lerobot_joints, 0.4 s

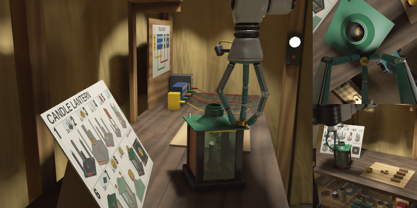R joints 93 9 -109 105 87 -71 -106, 469 113 185, 0 0 -100, -92 -38 0, 30, tips 0 -22 199, 19 11 199, -19 11 199. Torso joints 498. Camera 513 933 402, 21 -95 -22, -98 -21 0
{"j1.pos": 92.6, "j2.pos": 8.7, "j3.pos": -109.3, "j4.pos": 105.2, "j5.pos": 87.2, "j6.pos": -71.2, "j7.pos": -105.7, "grip.pos": 17, "thumb_x.pos": 0.0, "thumb_y.pos": -21.9, "thumb_z.pos": 199.2, "index_x.pos": 18.5, "index_y.pos": 10.6, "index_z.pos": 199.4, "middle_x.pos": -18.7, "middle_y.pos": 11.0, "middle_z.pos": 199.3, "t1.pos": 498.1}

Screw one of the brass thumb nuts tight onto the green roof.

{"j1.pos": 92.1, "j2.pos": 8.6, "j3.pos": -109.1, "j4.pos": 105.0, "j5.pos": 86.9, "j6.pos": -71.4, "j7.pos": -159.5, "grip.pos": 13, "thumb_x.pos": 0.0, "thumb_y.pos": -17.9, "thumb_z.pos": 199.2, "index_x.pos": 14.5, "index_y.pos": 8.6, "index_z.pos": 199.4, "middle_x.pos": -14.7, "middle_y.pos": 9.0, "middle_z.pos": 199.3, "t1.pos": 498.0}
